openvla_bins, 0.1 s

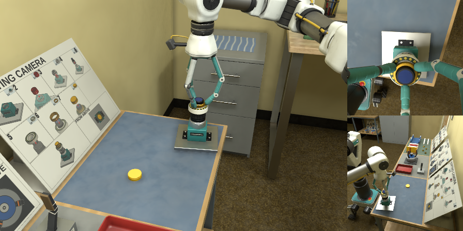R 73 -42 913, 0 85 52, 57 -43 70, 33, tips 0 -23 199, 21 11 199, -20 12 199. Base. Camera 582, 0 -85 -52

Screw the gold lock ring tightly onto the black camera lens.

128 128 128 128 165 150 27 128 128 128 128 128 128 128 128 128 128 128 128
